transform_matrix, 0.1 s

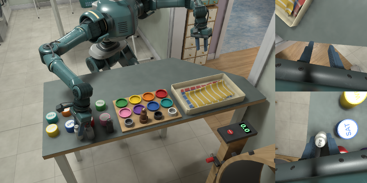R 398 -643 51, -7 -30 -95, -98 20 0, 30. L 544 159 144, 25 -1 -97, -97 5 -25, 39. Base. Camera 1006 -916 822, -50 55 -67, 75 66 -2
right matrix: -0.194 -0.979 -0.065 0.398 -0.933 0.204 -0.297 -0.643 0.304 0.003 -0.953 0.051; gripper: 0.030
left matrix: -0.053 -0.968 0.245 0.544 -0.999 0.051 -0.013 0.159 0.000 -0.245 -0.969 0.144; gripper: 0.039
base: 0.000 0.000 0.000

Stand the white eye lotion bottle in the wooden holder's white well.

right matrix: -0.193 -0.979 -0.065 0.398 -0.933 0.204 -0.297 -0.643 0.304 0.003 -0.953 0.051; gripper: 0.024
